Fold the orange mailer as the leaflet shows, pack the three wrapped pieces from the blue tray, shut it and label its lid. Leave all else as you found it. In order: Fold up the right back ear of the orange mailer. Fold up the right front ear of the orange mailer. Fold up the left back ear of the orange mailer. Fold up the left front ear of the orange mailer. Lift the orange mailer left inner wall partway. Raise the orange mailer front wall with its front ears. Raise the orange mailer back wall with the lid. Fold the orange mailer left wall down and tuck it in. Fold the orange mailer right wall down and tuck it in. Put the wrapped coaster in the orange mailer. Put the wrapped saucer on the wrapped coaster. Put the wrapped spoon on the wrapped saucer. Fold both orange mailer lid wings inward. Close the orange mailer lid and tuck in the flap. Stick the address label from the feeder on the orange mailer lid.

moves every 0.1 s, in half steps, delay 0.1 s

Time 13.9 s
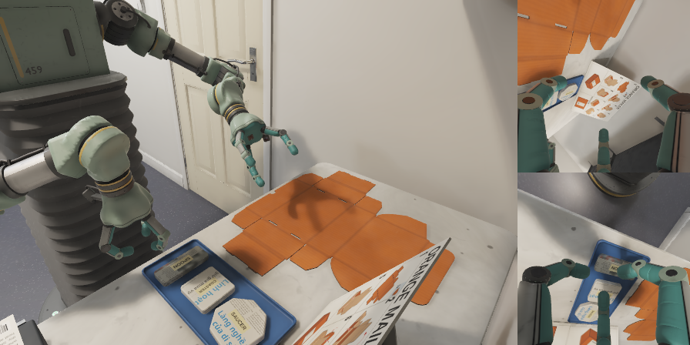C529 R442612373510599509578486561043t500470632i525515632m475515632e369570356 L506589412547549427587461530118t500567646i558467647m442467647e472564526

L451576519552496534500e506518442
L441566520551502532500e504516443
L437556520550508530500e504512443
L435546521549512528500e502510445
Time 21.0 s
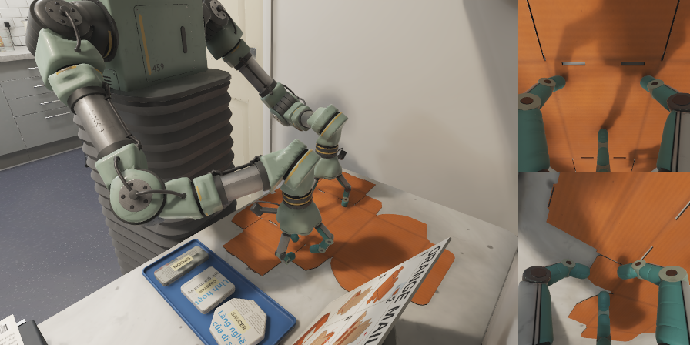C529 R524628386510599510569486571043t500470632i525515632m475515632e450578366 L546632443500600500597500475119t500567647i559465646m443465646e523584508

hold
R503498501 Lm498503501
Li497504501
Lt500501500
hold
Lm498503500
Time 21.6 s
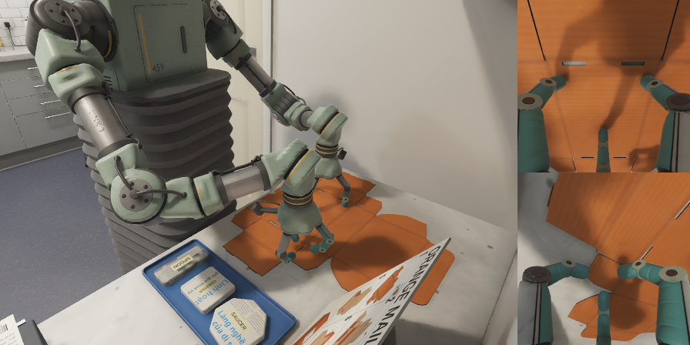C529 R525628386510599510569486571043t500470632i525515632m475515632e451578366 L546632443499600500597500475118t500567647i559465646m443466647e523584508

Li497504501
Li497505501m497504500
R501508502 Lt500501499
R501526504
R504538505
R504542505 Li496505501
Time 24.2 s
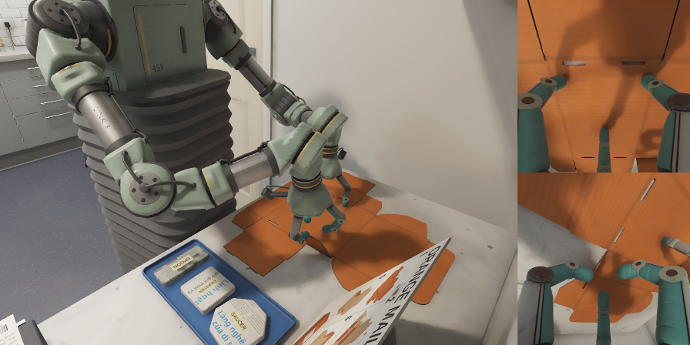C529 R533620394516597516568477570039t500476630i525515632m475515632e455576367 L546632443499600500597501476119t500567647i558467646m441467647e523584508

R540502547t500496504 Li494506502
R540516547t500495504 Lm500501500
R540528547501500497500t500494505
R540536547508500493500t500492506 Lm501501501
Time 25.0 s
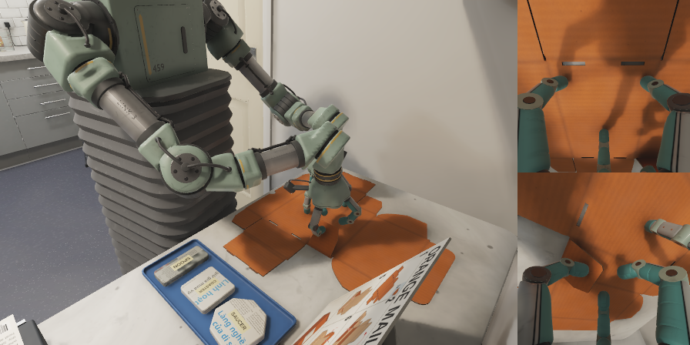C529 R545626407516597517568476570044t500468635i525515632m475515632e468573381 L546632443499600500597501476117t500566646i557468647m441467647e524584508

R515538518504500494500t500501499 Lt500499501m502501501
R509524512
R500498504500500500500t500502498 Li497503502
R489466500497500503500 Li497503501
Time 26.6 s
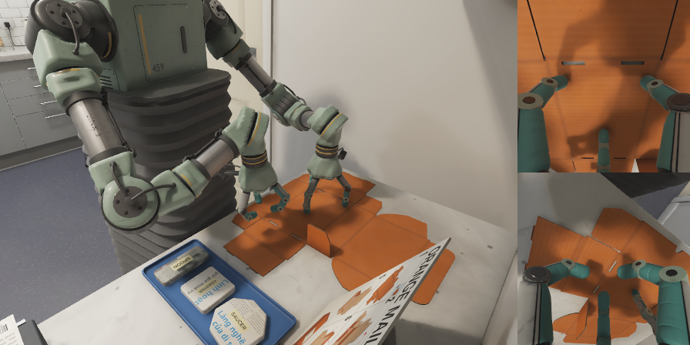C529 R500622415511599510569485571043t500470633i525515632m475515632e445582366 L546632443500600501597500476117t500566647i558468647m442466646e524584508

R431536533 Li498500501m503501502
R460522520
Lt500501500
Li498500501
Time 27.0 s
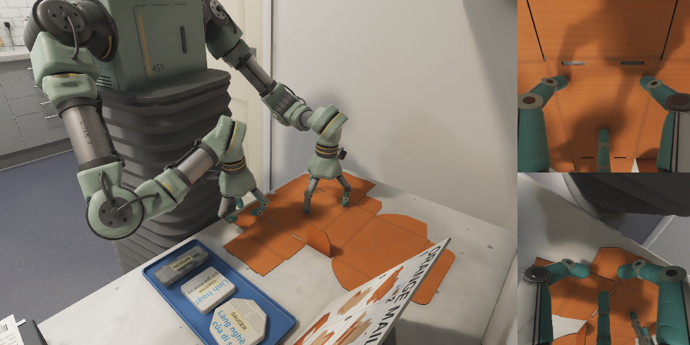C529 R490628420510599510569486571043t500470633i525515632m475515632e435588368 L546632443500600500597500475117t500566647i558467647m442466647e524584508

hold
Li499499501m503502501
hold
R501508502 Lt500501499
R503526503500498500500
R506538504 Lt500501499
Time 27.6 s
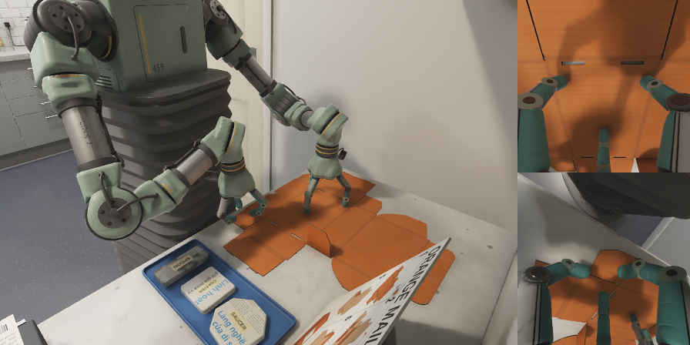C529 R489629420510599510569486571043t500470633i525515632m475515632e434589368 L546632443499600500597501475117t500567647i558467647m442467647e524584508

R506542504
R507532508 Lt500500501i499498501
R511520513
R511504513504500494500
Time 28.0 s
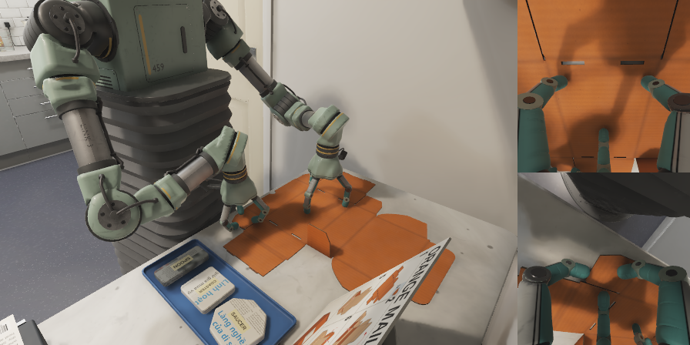C529 R490635421510599510569486571043t500470633i525515632m475515632e432591371 L546632443499600500597501475118t500567646i558467647m442467647e524584508

R507490508514500486500
R502482506524500478500e439514491
R501478502532500471500t500503500
R500476500532500471500t500504499 Lm503502500
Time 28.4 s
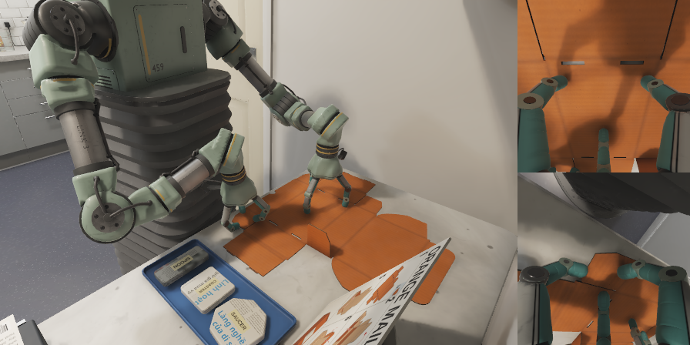C529 R491634422516597517567477570045t500467634i525515632m475515632e429592371 L546632443499600500597501475118t500567647i558467647m442466647e524584508

R500474500530500471500t500505498
R503470503523500476500t500506498 Lt500499499i499497500
R505470507515500483500t500507497
R509468512506500493500
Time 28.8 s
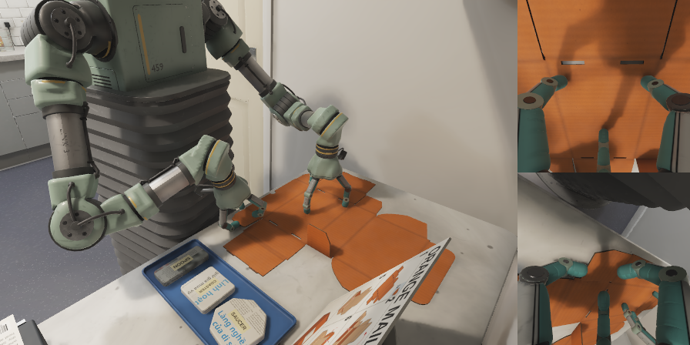C529 R491631422529591530563458565045t500467634i525515632m475515632e417594369 L546632442500600501597501475117t500567646i558467647m442467646e524584508

R513466516497500503500t500508497
R519464521487500511500 Lm502501501
R523464526483500517500t500507498 Lt500500501
R526466529479500519500t500506499 Li497497501m501501502
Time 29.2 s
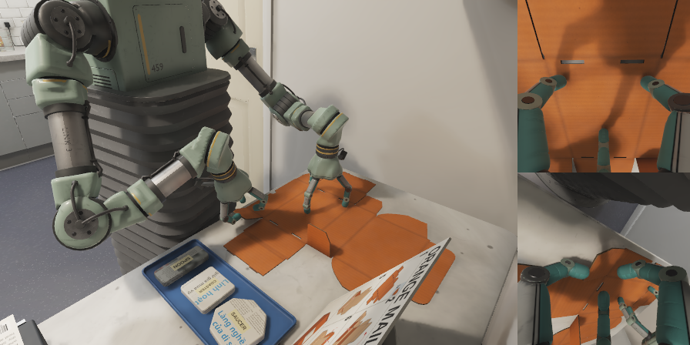C529 R492626423527592528564460566043t500470631i525515632m475515632e420593368 L546632443499600500597501475117t500567646i559467646m443467646e523584508

R529468532479500519500t500505500
R533472535481498518500t500504502
R536476538482498515500t500502503e606468530
R537482541484500515500t500500504e598470537 Li496497501m500501501
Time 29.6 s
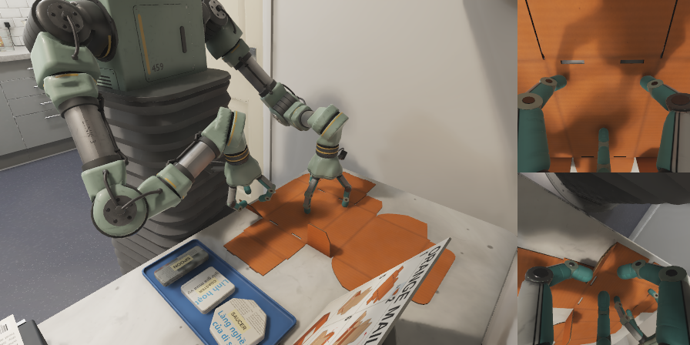C529 R496621427518597519567474569039t500475629i525515632m475515632e437588369 L546632443499600500597501475117t500567647i559467647m443467647e523584508

R540488542485500512500t500497505
R541498544t500495505
R541514546t500494505
R541528546502500499500t500492506
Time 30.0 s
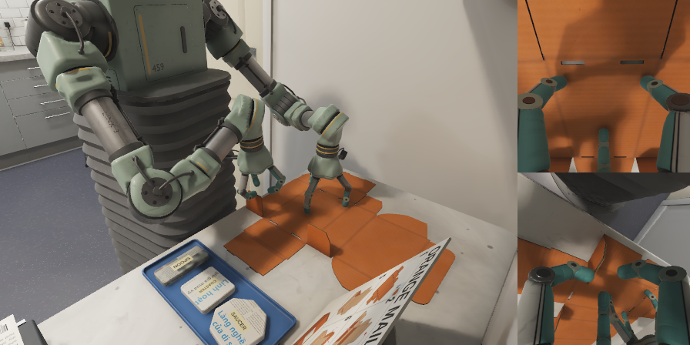C529 R502619433512599512568483571038t500477630i525515632m475515632e452583374 L546632443499600500597501475117t500567647i558466647m442467647e524584508

R541536546508500493500t500491506 Lm500501500
R540544542511500489500t500490507e474546559
R537542541514500486500t500496501 Lm500501500
R530546533512500487500 Lt500501499
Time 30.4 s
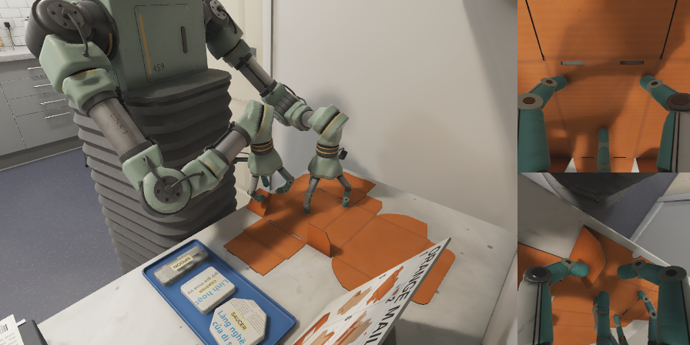C529 R509624440514598515568479570044t500468636i525515632m475515632e454586383 L546632443499600500597501475118t500566647i558466647m442467647e524584508

R523548526t500499499 Li497498500
R515540518t500501499
hold
R503496501t500502499 Lt500500501
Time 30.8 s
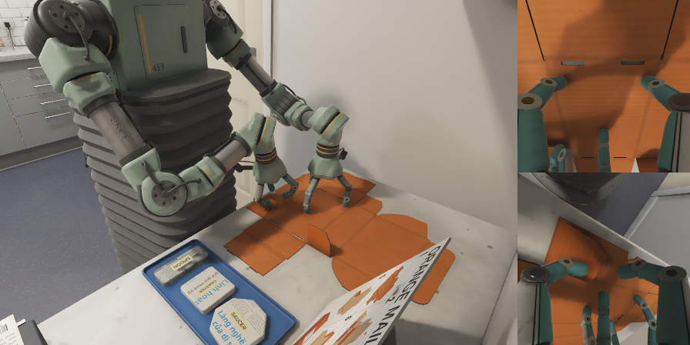C529 R513631444519596519567473569045t500467635i525515632m475515632e450591389 L546632443499600500597501475118t500567646i558466646m442467646e524584508

R500464489499500503500t500502499 Li497499501
R507432469494500507500
R524408441491500510500t500502499 Lm501500501
R531406419487488509500
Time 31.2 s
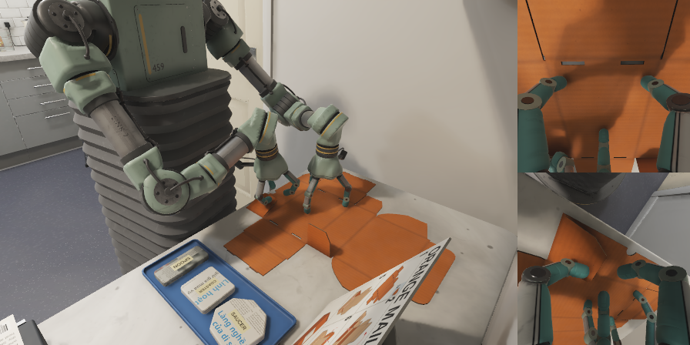C529 R513626442517597518567475570043t500469633i525515632m475515632e452590388 L546632443500600500597500475118t500567647i558466646m442467646e523584508

R529416409483466511500e561420436
R517436410482444509500e543430440 Li497499502
R504454417481426507500e525446449 Lm501501501
R495466425482416505500e512458454 L493500503i497499502
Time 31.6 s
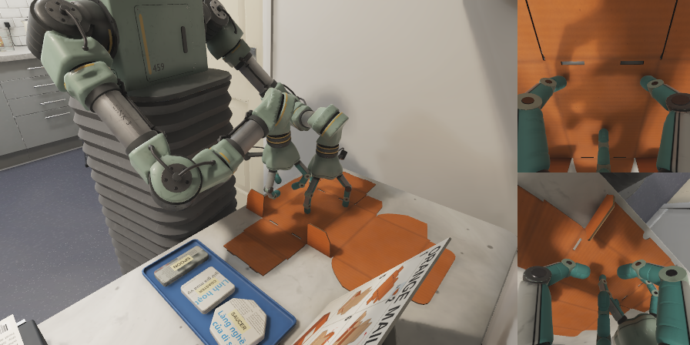C529 R517614429510599512555485582042t500471633i525515632m475515632e461578379 L546632443500600500597500475118t500567647i558466646m442466647e523584508

R489474432484410504500e506468461 L493476503
R486478435484408504500e501472463 L493452503
R484478437484410504500 L494432502i499499500
R482480443486418503500e502464461 L496434500i502501499m500499499
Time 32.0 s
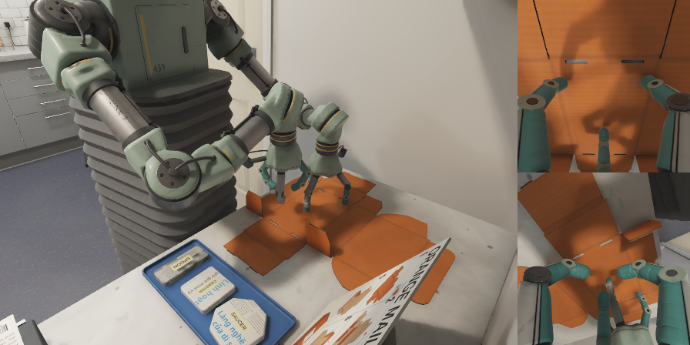C529 R516610418503600507512493599042t500471633i525515632m475515632e462573372 L546629443499600500597501475116t500567647i555465648m443467647e525583509

R484484453488430502500e502466465 L496456501m499499499
R489488466490450502500e501476474 Li502501499
R494492479494470502500
R496494491
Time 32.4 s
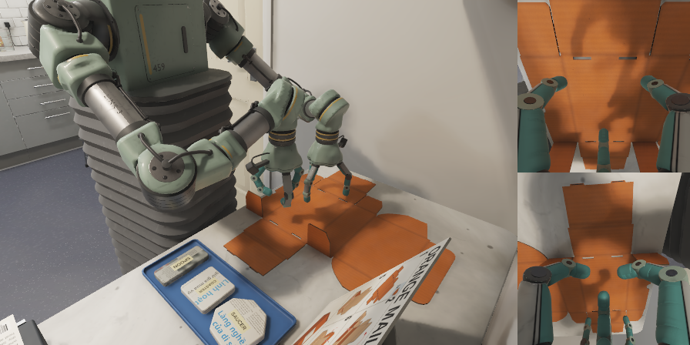C529 R514608410500600501476499597042t500471633i525515632m475515632e462568366 L546622443500600500597500475118t500567647i557466647m442466647e529579510

hold
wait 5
R496498500
hold
hold
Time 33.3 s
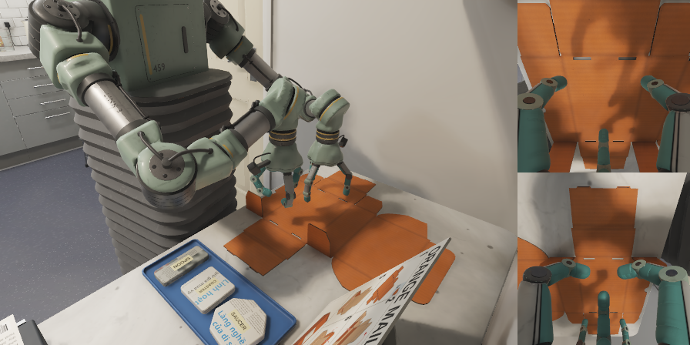C529 R514608410500600500472500596042t500471633i525515632m475515632e463567365 L546622443500600500597500475118t500567647i558466647m442466647e529579510

hold
Rt500497501i504502502m496502502 L504494500500490500500t500495500i497502500m504502500
Rt500494506i511506512m489506512 L514492503499478503500t500487500i490506500m511506500
Rt500480514i517510514m483510514 L523490504499468503500i490506500m511506500
R498498501t500477512i521512510m479512510 L528490506498460505500i490506500m510506500
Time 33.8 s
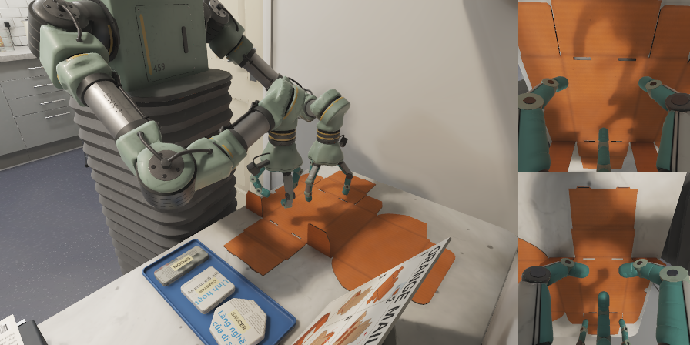C529 R514608410500600500472500596051t500468635i530517637m470517637e462567365 L546622443499600500598500479108t500562647i554469647m446469647e529578510

R505500507t500472506i522513504m478513504 L531490507498454505500t500497500i490506500m510506500
R510504515t500481501 L536488510498450507500t500497500i490506499m510506498e510488498
R520508524 L538486509498446507500t500494500i490506495m510506495e510488498
R527510532 L540486510498444507500t500492499i490506490m510506490
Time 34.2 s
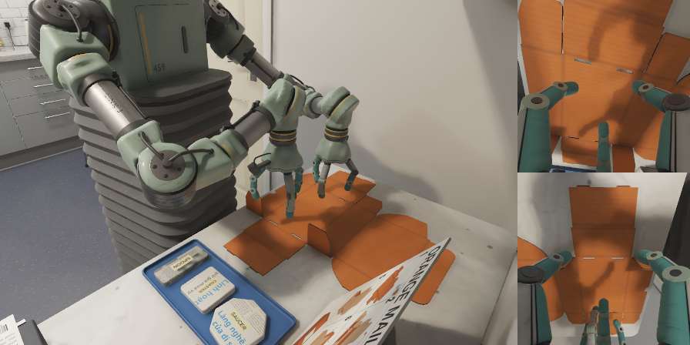C529 R514608410500600500472500596111t500437647i555532647m445532647e463567366 L551621444497600498600503502083t500554647i541476647m459476646e531576511

R532512539 L539486511498444507500t500490497i489507487m511507488
R536514542 L539486511498444507500t500488492i495503493m504502494
R536516542 L538486509497444508500t500488490i496502496m503502496
R535522540 L540486508497444508500t500489490i500499500m499500500
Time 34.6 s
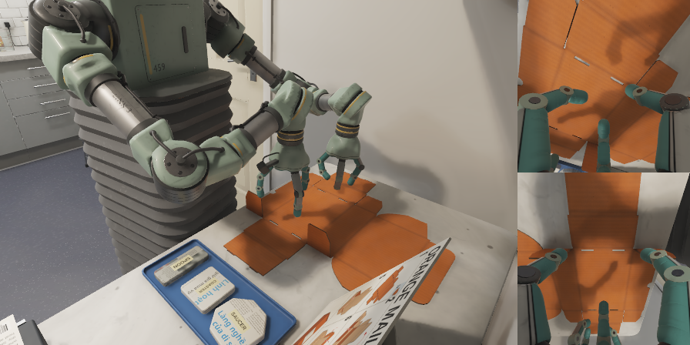C529 R519611416499600500472500596117t500433647i558533647m442533647e467568373 L558619446493600496595508531055t500541643i528484634m472484634e533574511

R530534533e509532561 L543492507498446505500t500488497i491505495m509505495
R523548527 L548498507498450505500t500503503i498501499m502501499
R514560520 L552504506498454505500t500503500
R510566515 L555510504498460505500t500501496e503498473
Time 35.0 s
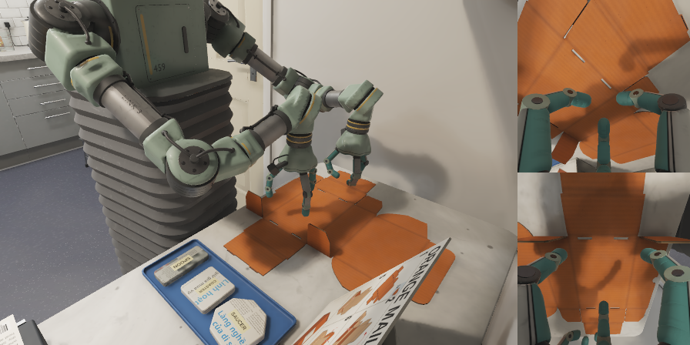C529 R525616421499600500472500596117t500433647i558533647m442533647e469572381 L564618447491599493582511556040t500529637i523486631m476486632e535572512

R506566510 L558520501499470503500t500495495i496502498m504502498
R503564507 L557530497t500489495i485509491m515509491
R501556504 L554534496500492500500t500501500i499501500m501501500
R499546503 L548534496t500503500i506497503m494497503
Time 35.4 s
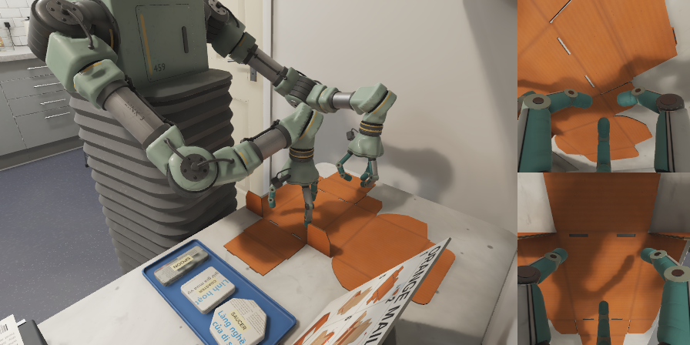C529 R526626423499600500472500596117t500433647i558533647m442533647e467578388 L574621447490599490570514570033t500527632i520488630m480488630e536571508

R498536501 L544530496t500504501
R497528499 L537526496m495497502
R497518499 L525518497
hold
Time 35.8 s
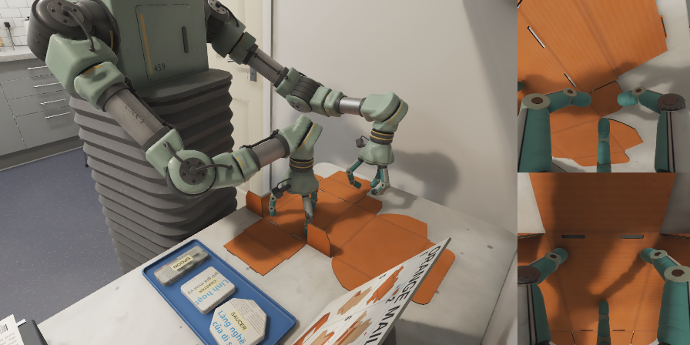C529 R527632424500600500472500596117t500433647i559534647m443533647e465580390 L581627446490599490569514571042t500530633i525486632m475486632e536570502

Ri499500500m499500500
hold
Rm498500500 L500498500
Ri498500501
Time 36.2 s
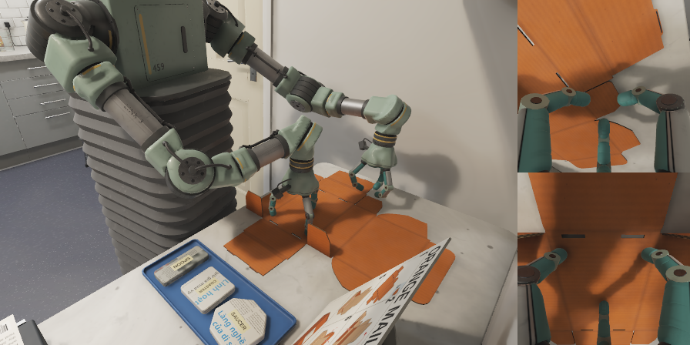C529 R527632424500600501472499596118t500433646i559534646m443534646e465580390 L583628446490599490569514571043t500530633i525485633m474486633e536569500

L498500501
Ri497499501m497500500 L495516498
L494532496500498500500
L493542494
Rt500500501 L493538494
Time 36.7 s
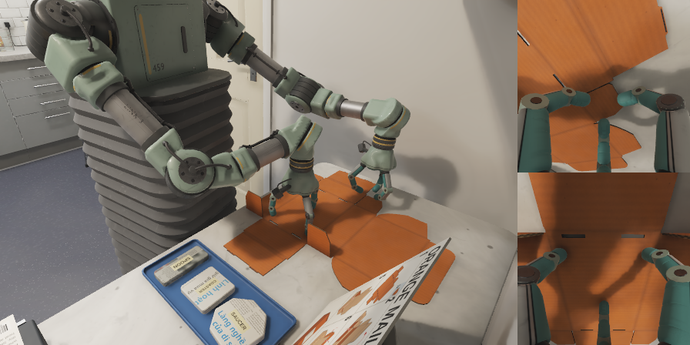C529 R527632424500600501472499596118t500433646i559534646m443534646e465580390 L583631446490599490569514571043t500530633i525485633m474485633e536570499

Ri496499502m496500501 L490526491
Rm496500500 L487510488498500501500
L487496490491500510500
Rm496500500 L492486495481500518500
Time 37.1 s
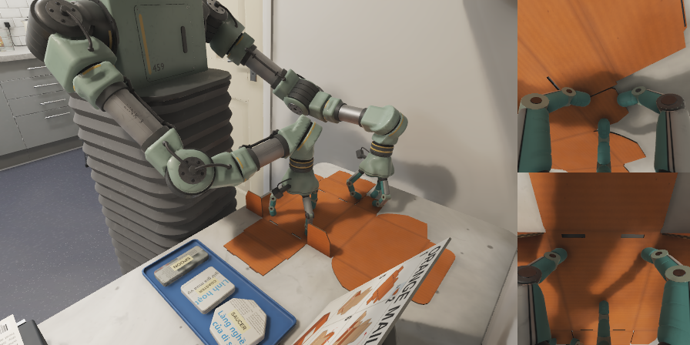C529 R527632424500600500472500596118t500433647i559534646m443533647e465580390 L582635445490599489569514571043t500529632i525485633m474485633e535571498

Ri495499501 L495480498472500528500
L498478501468500529500
L501474502468500529500
L500474500473500525500
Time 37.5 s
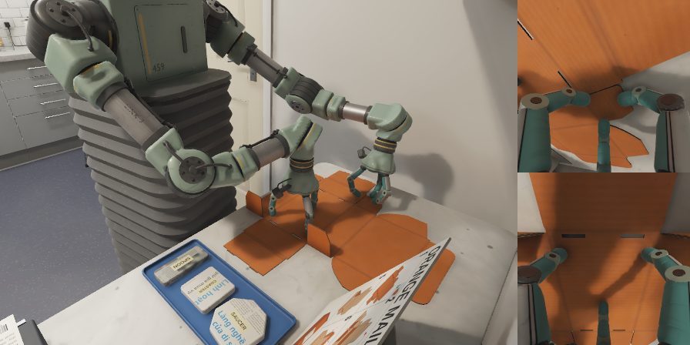C529 R527632424500600500472500596119t500433647i559534646m441533647e466580391 L581633444478595477566532568043t500530633i525485633m474485633e536570498

L497472499481500518500
Ri494499501 L496470495490500508500
Rm498500500 L493468492501500497500
L489468489509500490500
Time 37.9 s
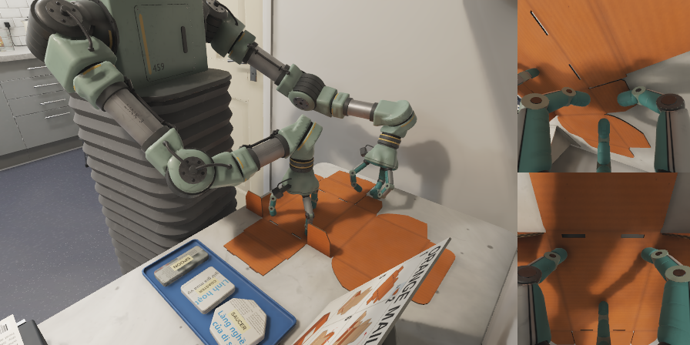C529 R527632424500600500472500596119t500433647i559534646m441533647e466580391 L580628444469589468562545564043t500530633i525485633m474485633e538567497

L483466485518500485500
L478466481521500481500
R493516498500502500500t500501500i493499502m499500500 L473466474523500481500
L470468471521500481500
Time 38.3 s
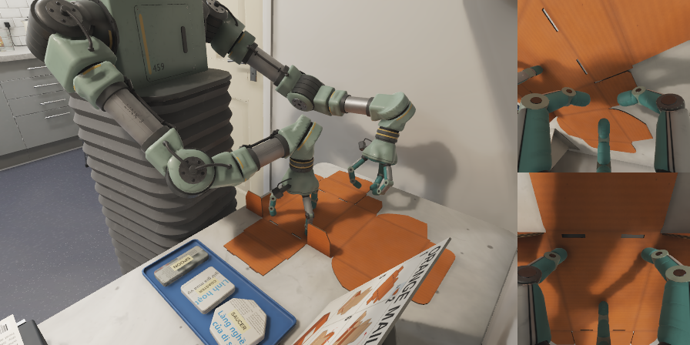C529 R527632424500600500472500596119t500433647i559534646m441533647e466580391 L578624442476594475565534568043t500530633i525485633m474485633e537568500

Rt500501499 L468472467519500482500
L465476464516500485500
Ri492498502 L461482461512500487500
L458488458511500489500
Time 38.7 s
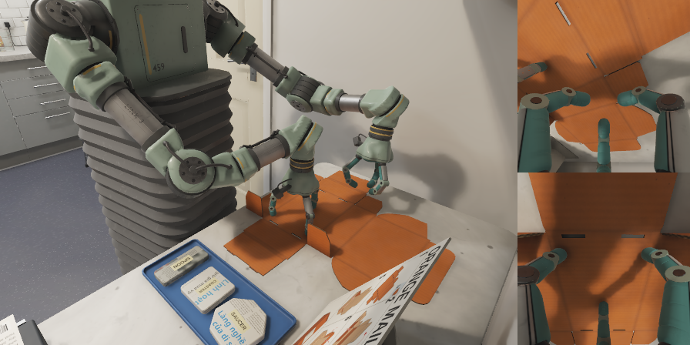C529 R527632424500600501472499596119t500433646i559534646m441534646e466580391 L574620437485598485568521571043t500530633i525485633m474485633e537569499

Rt500501501 L457502456506500493500
Rm500500501 L457516456502500499500
L457526456496500506500
Ri491498502 L455532455491500510500e475526469
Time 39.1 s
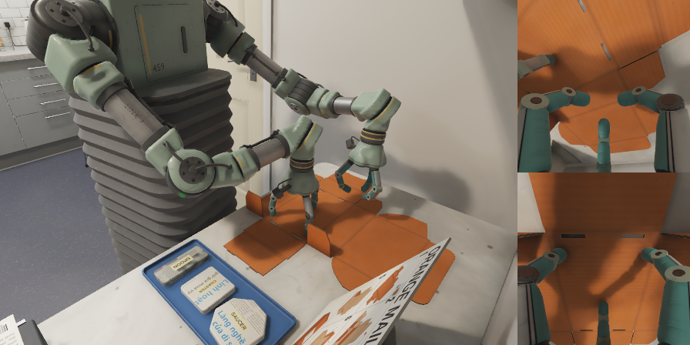C529 R527632424500600501472499596119t500433646i559534647m441533647e466580391 L568621431489599488568517571043t500530633i525485633m474485633e535570496

L458538458487500511500e472528472
Rt500501501 L464544462487500511500e470528473
L471548470490500508500
Ri491498501m501500500 L479544478493500505500
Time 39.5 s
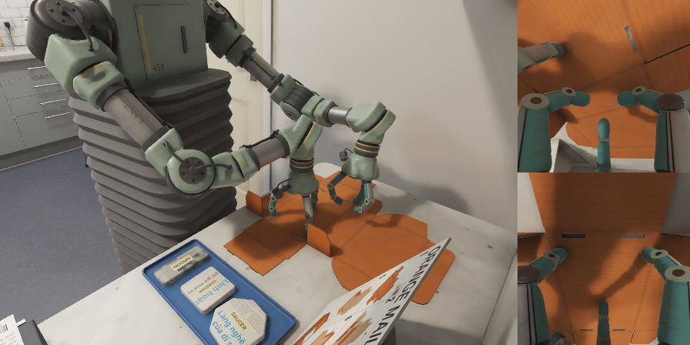C529 R527632424500600501472499596119t500433647i559534647m441533647e466580391 L562627424483597482567525570043t500530633i525485633m474485633e531575492

Rt500502500i493498501 L486532486
Rt500506500i490495501m508496501 L492514495
Rt500512501i485492502m514492502 L497480503502500499500
Rt500511501 L496450519505500496500
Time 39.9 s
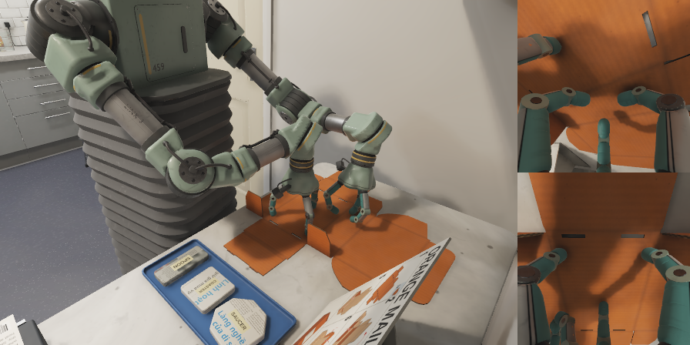C529 R527632424500600501472499596119t500433646i559534646m442534646e466580391 L559632422481596480567527569043t500530633i525485633m474485633e528577490

Rt500508501i489494502m510494501 L488424546508500493500
Rt500503500i493496501m506497500 L475416574509500490500
Rt500501500i495498501m503499500 L468424605511500489500
Rt500500501i497499501m501500501 L467440626512500491500
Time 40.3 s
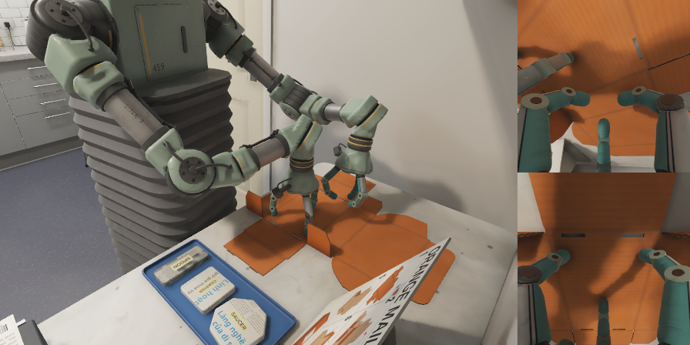C529 R527632424500600501472499596111t500437647i557532646m446531647e466580391 L558621429485598484567522570043t500530633i525485633m474485633e531576496

R492516497t500499501m500500501 L480466643510500494500
Rt500498500i498500500m499501500 L492490651509500495500e492492636
L497514653
Ri499500501m498501500 L491530649
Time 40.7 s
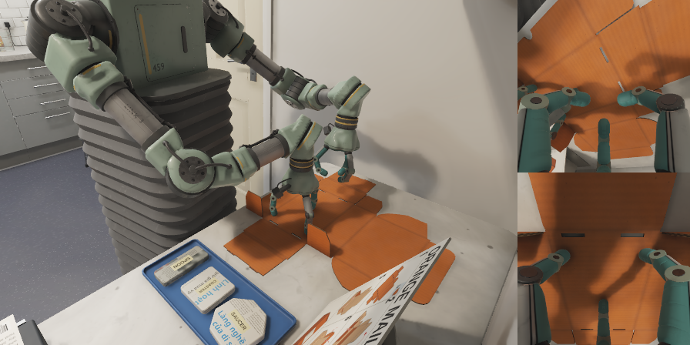C529 R527632424500600500473500596111t500437647i557532646m446531647e465580391 L555616450490599488568516572043t500530633i525485633m474485633e533573517

Ri499501501 L473544641504502499500
Rt500497500 L457552628e435516615
Rm498502500 L453552606
L458544580
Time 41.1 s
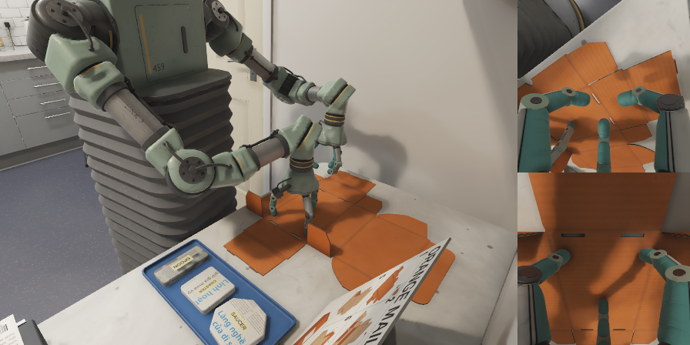C529 R527632424500600500473500596111t500437647i557532646m446531647e465580390 L552623472491599490569514571043t500530633i525485633m474485633e526574537

L472528549
Ri500501501 L484514525
hold
hold
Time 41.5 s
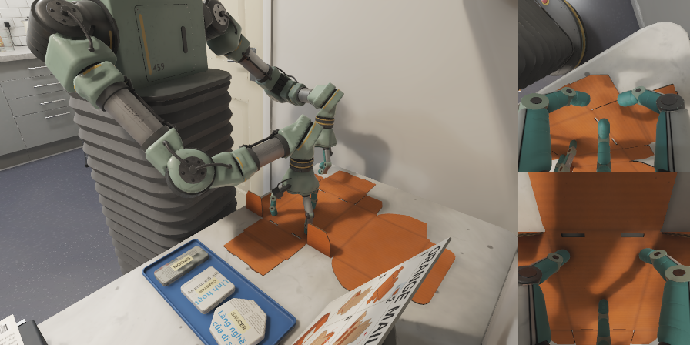C529 R527632424500600500473500596111t500437647i557532646m446531647e465580390 L548628480491599490569514571043t500530633i525485633m474485633e519576547

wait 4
L499498498
hold
hold
L522490479
L545480457
L573470429e554496413
